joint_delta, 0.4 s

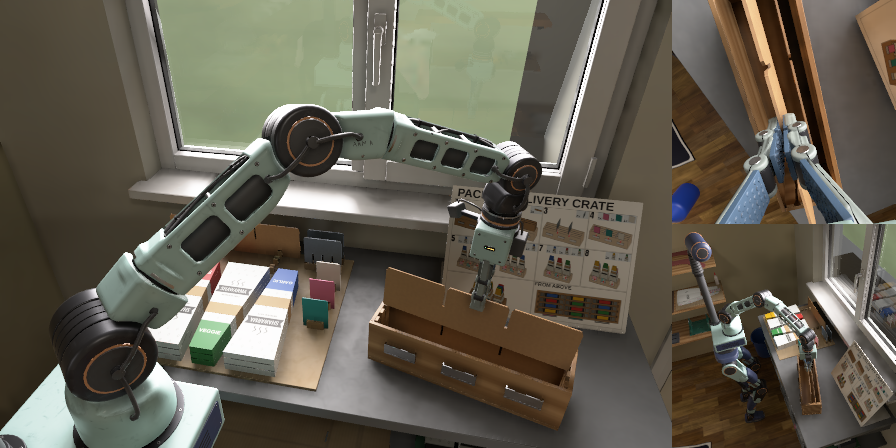R joints 41 51 -23 63 21 71 41, 410 -495 205, 1 4 -100, 96 -26 -1, 2. Torso joints 382. Base. Camera -342 -384 846, 82 18 -55, 21 -98 -1

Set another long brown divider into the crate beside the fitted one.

R493499498513496480497498 B500500500
